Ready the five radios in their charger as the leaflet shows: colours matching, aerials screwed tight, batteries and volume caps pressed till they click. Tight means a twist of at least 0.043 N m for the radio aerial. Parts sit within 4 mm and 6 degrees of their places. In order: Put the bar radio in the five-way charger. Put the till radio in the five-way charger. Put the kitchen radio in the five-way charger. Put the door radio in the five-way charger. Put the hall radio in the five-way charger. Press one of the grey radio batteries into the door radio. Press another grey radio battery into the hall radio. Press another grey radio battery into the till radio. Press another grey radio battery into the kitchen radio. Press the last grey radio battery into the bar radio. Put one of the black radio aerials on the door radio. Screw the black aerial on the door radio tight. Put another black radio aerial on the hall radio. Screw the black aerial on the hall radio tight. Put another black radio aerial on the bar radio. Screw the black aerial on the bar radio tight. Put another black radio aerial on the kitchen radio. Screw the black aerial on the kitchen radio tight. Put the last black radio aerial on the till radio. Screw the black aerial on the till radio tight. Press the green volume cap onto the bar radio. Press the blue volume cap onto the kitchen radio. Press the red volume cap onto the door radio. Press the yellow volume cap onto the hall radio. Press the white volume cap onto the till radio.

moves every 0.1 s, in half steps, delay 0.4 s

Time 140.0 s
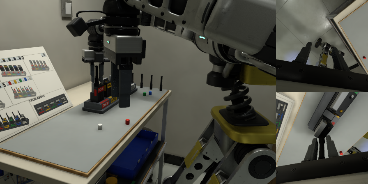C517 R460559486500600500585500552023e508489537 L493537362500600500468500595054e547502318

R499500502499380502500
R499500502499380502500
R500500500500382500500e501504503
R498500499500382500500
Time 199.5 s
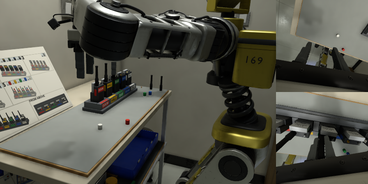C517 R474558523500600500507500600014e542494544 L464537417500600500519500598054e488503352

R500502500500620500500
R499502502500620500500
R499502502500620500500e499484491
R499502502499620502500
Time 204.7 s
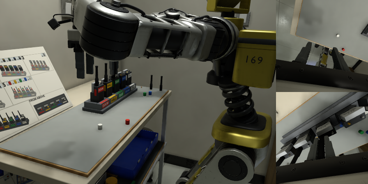C517 R474558523500600500569500572014e542492543 L464537417500600500519500598054e489503352

R500500500498620499500
R499500497500620500500
R498500499500612500500
R500500500499570502500
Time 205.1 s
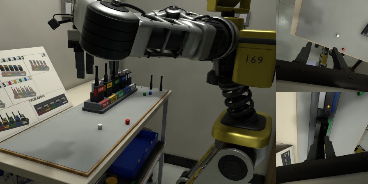C517 R474558524500600500600500493014e542489542 L464537417500600500519500598054e489502352

R499500502499526502500
R499500502500506500500
hold
R500500500500500500510
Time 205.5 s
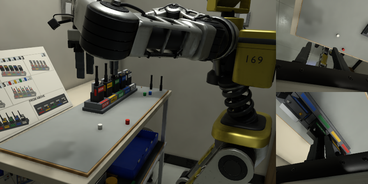C517 R474558523500600500563500422014e541486540 L464537417500600500519500598054e489502352

R500500500500500500509
hold
hold
hold
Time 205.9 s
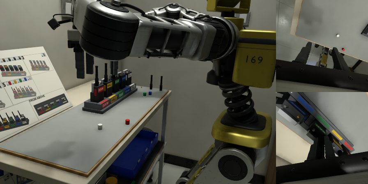C517 R474558523500600500559500419019e542486541 L464537417500600500519500598054e489502352

hold
R506480507500490500511
R512460513500478500500
R520466527500460500500e525476518
R531486537500440500500e533488531
R543502552500418500500
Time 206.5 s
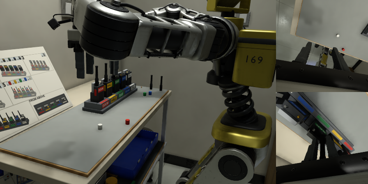C517 R474558523500600500559500419023e542486541 L464537417500600500519500598054e489502352

R553510564500402500500
R558516568500394500500
R558516568500390500500
R558514568502390501500
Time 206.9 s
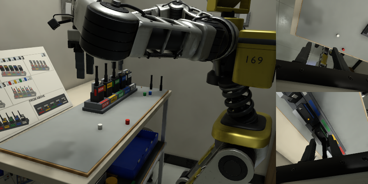C517 R478552529500600500580500440034e547482545 L464537417500600500519500598054e489503352

R557514570502390501500
R557514570501388498500e561516537
R558516568501388498500e561512531
R558516568500388500500
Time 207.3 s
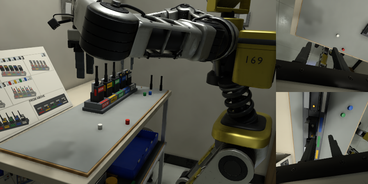C517 R490555543500600500599500512034e559486557 L464537417500600500520500598054e489503352

R557514570500390500500
R559514571500390500500
R558514568502390501500
R553514560503400499500
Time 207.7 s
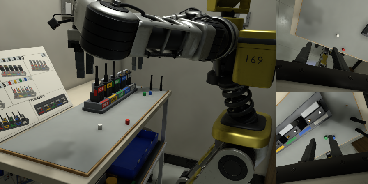C517 R503558557500600500559500581034e573489566 L464537417500600500519500598054e489502352

R543516552501416498500
R529522538500440500500e524508505
R519528524500462500500
R509518510500480500500
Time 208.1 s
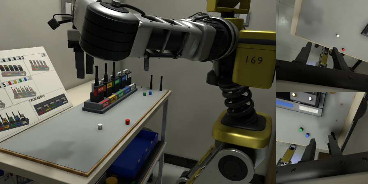C517 R515561572499600500481500598034e587494571 L464537417500600500519500598054e489503352

hold
R500500500
hold
R500504500
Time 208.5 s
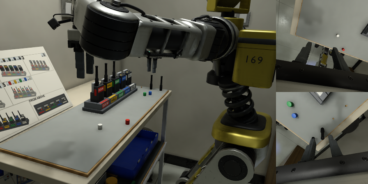C517 R522566581500600500439500579034e593497572 L464537417500600500520500598054e489502352

R500524500
R499548502
R499568502
R498576499
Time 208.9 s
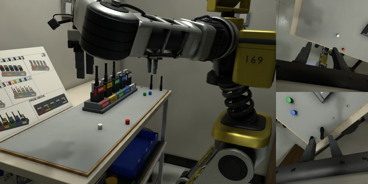C517 R523567581500600500436500577034e593497572 L464537417500600500519500598054e489502352

R500564500
R500546500
R500524500
R500508500
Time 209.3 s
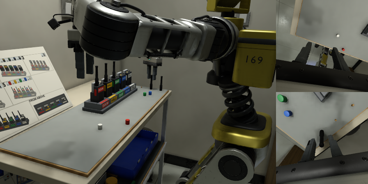C517 R523578581500600500436500577034e592501572 L464537417500600500519500598054e489502352

hold
R500500500500500500466
hold
hold
